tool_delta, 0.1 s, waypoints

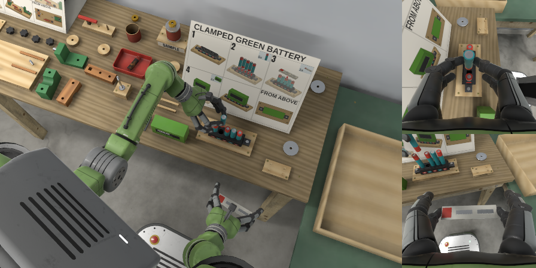R 99 1110 206, 41 64 65, 85 0 -53, 126, tips 18 -74 147, 18 74 147, -18 62 146, -18 -62 146. L 47 1101 475, 66 71 -24, -34 1 -94, 13, tips 18 13 147, 18 -15 147, -18 -36 146, -18 36 146. Base. Camera 2087, -1 93 36, 100 1 0

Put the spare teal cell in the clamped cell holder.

R500500500t500500500i500500500m500482502r500517502 L466502531500500500488t500491496i500516494m500500500r500500500 B500500500
